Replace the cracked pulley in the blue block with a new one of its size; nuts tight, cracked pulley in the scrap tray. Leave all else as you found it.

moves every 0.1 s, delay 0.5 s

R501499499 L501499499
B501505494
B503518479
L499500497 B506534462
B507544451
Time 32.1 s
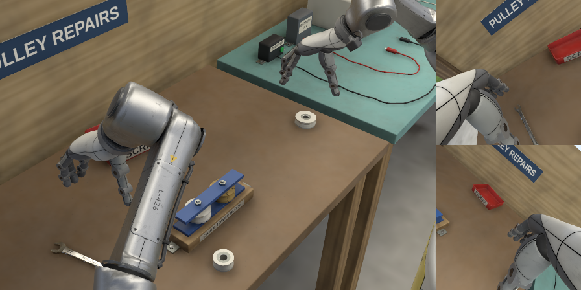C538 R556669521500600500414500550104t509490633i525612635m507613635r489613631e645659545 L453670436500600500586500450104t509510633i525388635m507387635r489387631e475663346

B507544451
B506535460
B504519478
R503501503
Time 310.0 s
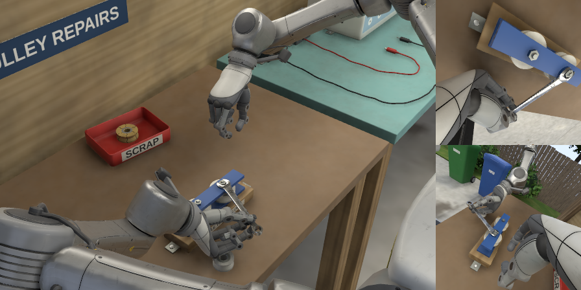C538 R513686499507599487438494422011t517532622i518570624m507547580r489544571e601607512 L519702444593510534509401505000t517457633i525443635m506443635r489454560e449626356

L495499497t501461478
Lt501461478
Lt501461478
Lt501461478
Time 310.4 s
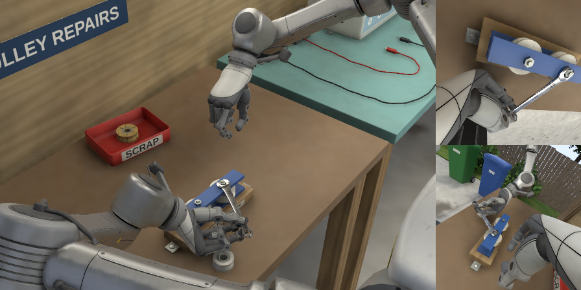C538 R513686499507599487438494422011t517532622i518570624m507547580r489544571e601607512 L515702443597510522510401503000t517457633i525443635m506443636r489454560e450626358

L500499498500499500500t500466482i495519491m499517490
L503499498500496500500t498473487i496516493m499513492
L506499499500493500500t497479491i496512495m500510494
L509499499500493500500t496483494i497510496m500509496
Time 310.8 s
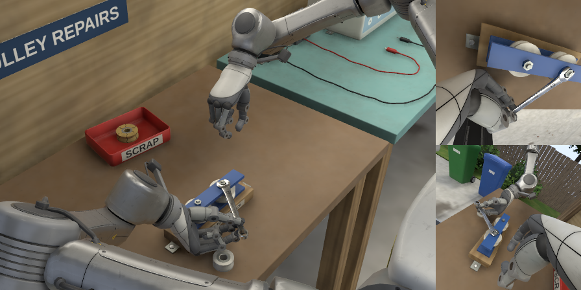C538 R513686499507599487438494422011t517532622i518570624m507547580r489544571e601607512 L514701442598510519510401503000t517457633i525443635m506443636r489454560e450626358

L510499498500494500500t495486494i499509496m500507496
L508497496t495487495i499508497m499506497
L506495495501498500500t495488496
L504492495504500500500t495489496i498507497m500504498
L503489496506499500500t495489496
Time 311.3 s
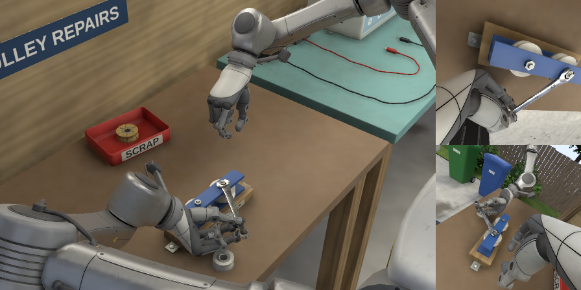C538 R513686498507599487438494422011t517532622i518570624m507547580r489544571e601607512 L515702442596510525510401504000t517458633i525443636m507443635r489454560e449625357

L503488498508496500500t496490497i498506498
L504490501508490499500t496490497
L506494506506481498500t496490497m500503499
L507499509503474498500t496490497i498507497
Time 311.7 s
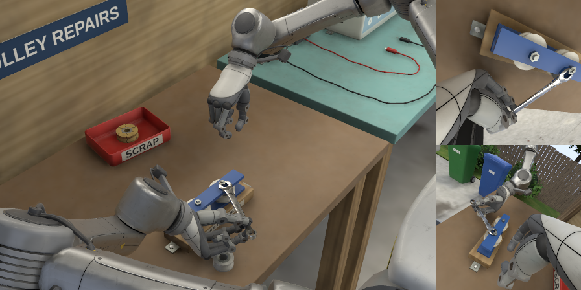C538 R513686498507599487438494422011t517532622i518570624m507547580r489544571e601607512 L518700441595510530510401503000t517459634i526443636m507443635r489454560e449625354

L508501510503471498500t496490497
L509501511503471498500t496491497
L509501512503471498500t496491497e501511513
L509501513503470499500t496491497e503514523
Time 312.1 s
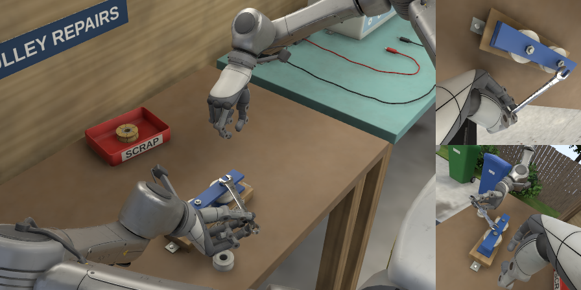C538 R513686498507599487438494422011t517532622i518570624m507547580r489544571e601607512 L519696442592506540509401494000t517459634i526442636m507443635r489454560e447627347

L510502513503470499500t496491497e506518533
L511502513503470499500t496491497e509523542
L511502514503470500500t496491497
L510501514503470500500t496491497
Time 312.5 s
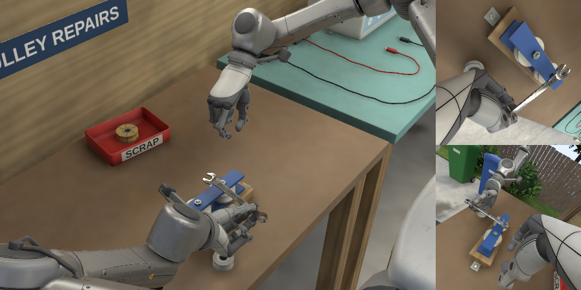C538 R513686498507599487438494422011t517532622i518570624m507547580r489544571e601607512 L521696448568501573509401493000t517459634i526442636m507443636r489454560e447630348

L510502514503471501500t496491497
L510502512503475501500t496491497
L509500509503481501500t496491497i499507498
L505500505502487500500t496491497
